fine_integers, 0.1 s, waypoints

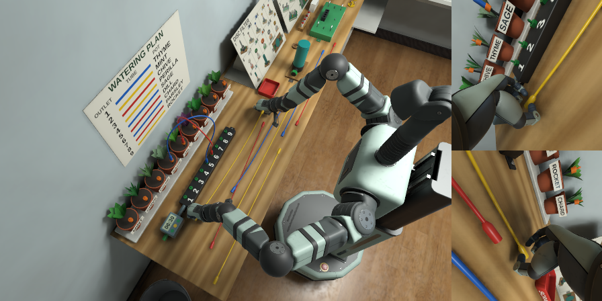R 545 -225 7, 1 -33 -94, 100 2 0, 11, tips 15 23 90, 14 56 92, 5 36 62, -9 34 55. L 568 380 7, 2 20 -98, -100 8 0, 11, tips 15 -23 91, 14 -56 92, 6 -37 62, -8 -34 55. Base. Camera 309 605 1151, 23 -42 -88, -89 -46 -1
54456,-22496,742,20116,20581,-3440,1086,1490,2276,9050,1427,5622,9187,545,3623,6232,-881,3375,5526,56838,37971,671,-20229,21881,2039,1114,1489,-2270,9068,1449,-5590,9170,566,-3698,6240,-838,-3385,5535,0,0,0

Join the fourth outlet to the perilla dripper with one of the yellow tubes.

54474,-22417,73,20202,20516,-3490,333,1490,2776,9049,1527,5122,9187,470,3645,6230,-845,3386,5475,56844,38011,58,-20226,21892,2029,373,1489,-2770,9068,1549,-5090,9170,567,-3701,6252,-871,-3352,5452,0,-8,0
